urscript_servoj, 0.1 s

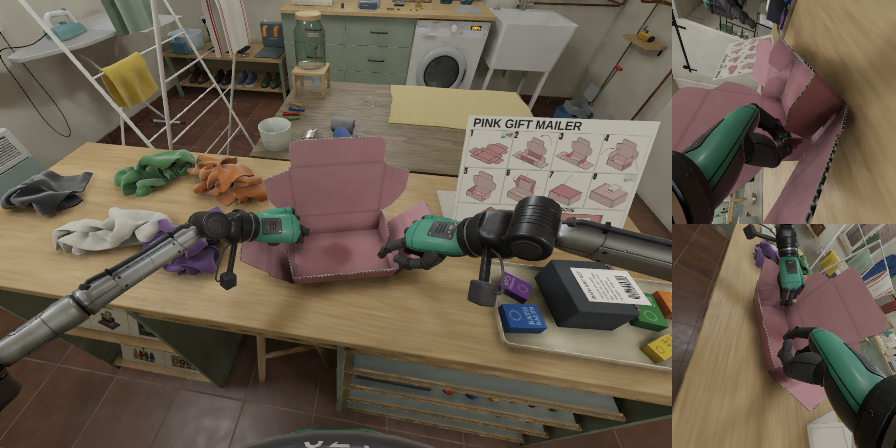R joints 59 72 -78 128 62 -40 2, 395 -148 128, 14 -2 -99, 55 83 7, 0, tips 32 78 95, 28 110 121, 5 40 64, -10 38 59, -22 37 54. L joints 32 42 -49 92 78 -35 -77, 529 102 50, 55 -10 -83, -3 99 -15, 0, tips 14 -41 124, 22 -53 125, 7 -53 124, -10 -43 56, -22 -42 51. Torso joints 365. Base. Head 0 46. Camera 92 0 572, 68 0 -73, 0 -100 0
servoj([1.0257, 1.2634, -1.3674, 2.2264, 1.0759, -0.6937, 0.0302]) # right
rq_move(255) # right
set_thumb([0.032, 0.078, 0.095]) # right
set_index([0.028, 0.110, 0.121]) # right
set_middle([0.005, 0.040, 0.064]) # right
set_ring([-0.010, 0.038, 0.059]) # right
set_little([-0.022, 0.037, 0.054]) # right
servoj([0.5652, 0.7327, -0.8604, 1.6043, 1.3700, -0.6184, -1.3421]) # left
rq_move(255) # left
set_thumb([0.014, -0.041, 0.124]) # left
set_index([0.022, -0.053, 0.125]) # left
set_middle([0.007, -0.053, 0.124]) # left
set_ring([-0.010, -0.043, 0.056]) # left
set_little([-0.022, -0.042, 0.051]) # left
set_torso([0.365])
set_base([0.000, 0.000, 0.0000])
set_head([0.0007, 0.7980])

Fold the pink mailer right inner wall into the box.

servoj([1.1064, 1.3306, -1.3226, 2.1254, 1.4541, -0.7587, -0.3686]) # right
set_thumb([0.033, 0.078, 0.095]) # right
set_ring([-0.010, 0.038, 0.058]) # right
set_little([-0.022, 0.038, 0.054]) # right
servoj([0.5668, 0.7282, -0.8630, 1.5939, 1.3752, -0.6241, -1.3460]) # left
set_thumb([0.024, -0.077, 0.103]) # left
set_index([0.019, -0.033, 0.115]) # left
set_middle([0.004, -0.035, 0.113]) # left
set_ring([-0.010, -0.044, 0.055]) # left
set_little([-0.022, -0.042, 0.050]) # left
set_base([0.000, 0.000, -0.0004])
set_head([0.0028, 0.7974])
